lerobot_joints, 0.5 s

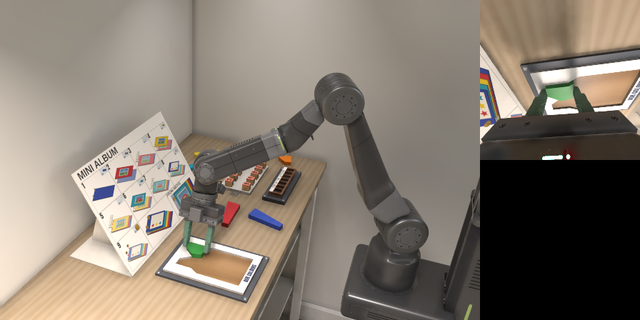R joints -25 38 76 19 59 -71, 564 239 31, 1 32 -95, -100 5 1, 51. Torso joints 306. Base. Camera 112 1247 906, 28 -83 -48, -94 -35 5
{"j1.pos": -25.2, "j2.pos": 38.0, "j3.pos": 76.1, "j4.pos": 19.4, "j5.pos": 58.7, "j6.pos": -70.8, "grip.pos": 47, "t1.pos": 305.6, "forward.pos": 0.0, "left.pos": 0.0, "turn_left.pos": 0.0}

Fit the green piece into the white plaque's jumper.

{"j1.pos": -25.2, "j2.pos": 38.0, "j3.pos": 76.1, "j4.pos": 19.3, "j5.pos": 58.8, "j6.pos": -70.8, "grip.pos": 60, "t1.pos": 305.6, "forward.pos": 0.0, "left.pos": 0.1, "turn_left.pos": 0.0}
